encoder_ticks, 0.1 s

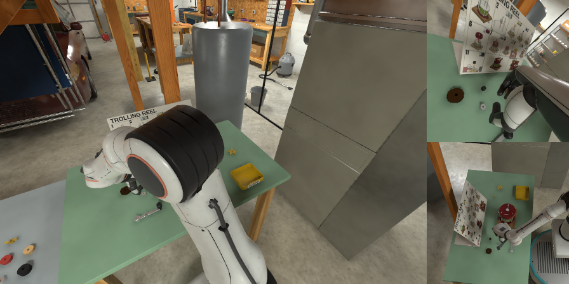R joints -22 16 116 -69 59 95, 594 73 65, 2 -4 -100, 60 -80 4, 10, tips 24 44 154, 25 89 156, 9 62 105, -14 57 94, -30 55 85. Torso joints 444. Base. Camera 12 109 721, 64 -43 -63, -56 -83 0
1795,2225,3370,1268,2722,3125,10,24,44,154,25,89,156,9,62,105,-14,57,94,-30,55,85,444,0,0,2048

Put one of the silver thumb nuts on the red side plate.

1780,2251,3350,1269,2738,3146,10,24,45,154,25,89,156,9,62,106,-14,57,94,-30,55,85,444,0,0,2048
